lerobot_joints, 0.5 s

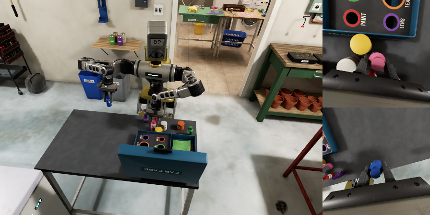R joints 99 79 -78 141 -85 95 -119, 316 -265 193, 26 0 -97, 2 -100 0, 33. L joints 110 18 -123 132 -114 64 116, 331 55 49, 33 -3 -95, -6 -100 1, 41. Torso joints 380. Base. Camera 1278 267 1040, -75 -13 -65, -20 98 4
{"right_j1.pos": 99.3, "right_j2.pos": 78.9, "right_j3.pos": -77.7, "right_j4.pos": 141.2, "right_j5.pos": -85.2, "right_j6.pos": 95.0, "right_j7.pos": -118.7, "right_grip.pos": 30, "left_j1.pos": 109.8, "left_j2.pos": 17.8, "left_j3.pos": -123.3, "left_j4.pos": 131.8, "left_j5.pos": -113.8, "left_j6.pos": 63.9, "left_j7.pos": 116.0, "left_grip.pos": 37, "t1.pos": 379.7, "forward.pos": 0.0, "left.pos": 0.0, "turn_left.pos": 0.0}

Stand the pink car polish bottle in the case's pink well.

{"right_j1.pos": 99.3, "right_j2.pos": 78.7, "right_j3.pos": -77.7, "right_j4.pos": 141.1, "right_j5.pos": -85.2, "right_j6.pos": 95.1, "right_j7.pos": -118.7, "right_grip.pos": 26, "left_j1.pos": 109.8, "left_j2.pos": 18.1, "left_j3.pos": -123.9, "left_j4.pos": 131.4, "left_j5.pos": -114.7, "left_j6.pos": 64.0, "left_j7.pos": 115.5, "left_grip.pos": 34, "t1.pos": 379.6, "forward.pos": 5.3, "left.pos": 0.1, "turn_left.pos": 2.1}
